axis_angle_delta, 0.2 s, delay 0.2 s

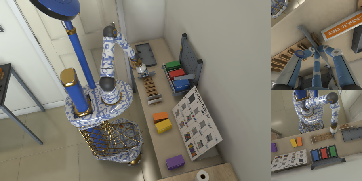R 402 230 839, 31 -2 -95, 85 44 27, 2, tips 0 -7 148, 11 7 147, -7 4 147. Base. Camera 57 -964 2217, 12 60 -79, 95 -29 -8

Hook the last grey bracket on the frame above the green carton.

position: 0.0 0.0 0.8; gripper: 4.2; thumb: 0.0 3.1 -2.4; index: -3.7 -2.3 -3.5; middle: 3.4 -2.1 -3.5
base: 0.0 0.0 0.0
